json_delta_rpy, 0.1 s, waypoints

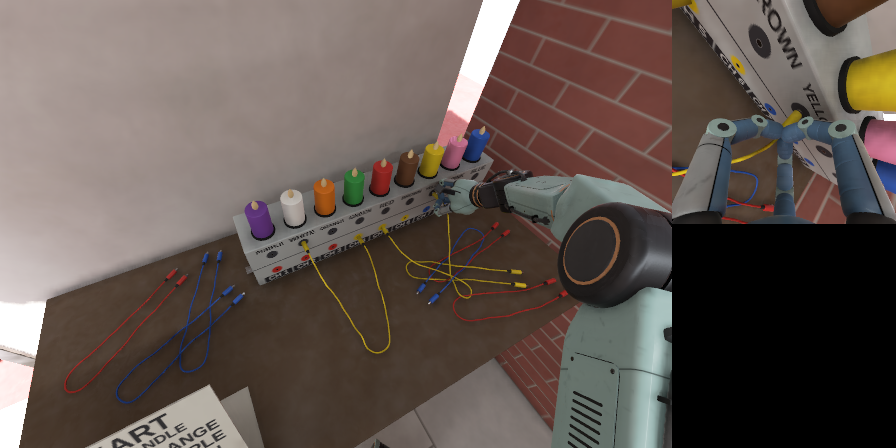R 688 269 125, 40 55 -73, 92 -19 35, 1, tips 0 -9 132, 5 3 129, -8 6 133. Base. Head 30 51. Camera 38 247 714, 54 32 -78, 51 -86 0

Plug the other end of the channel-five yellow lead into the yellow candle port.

{"arm": {"position": {"x": 6.0, "y": 9.4, "z": 1.0}, "rotation": {"roll": 0.4, "pitch": 0.4, "yaw": 0.5}, "grip": 0.05, "thumb": {"thumb_x": 0.0, "thumb_y": 17.0, "thumb_z": -13.0}, "index": {"index_x": -16.1, "index_y": -10.0, "index_z": -15.0}, "middle": {"middle_x": 20.9, "middle_y": -14.0, "middle_z": -21.0}}, "base": {"forward": 0.7, "left": -0.1, "turn_left": 0.0}}
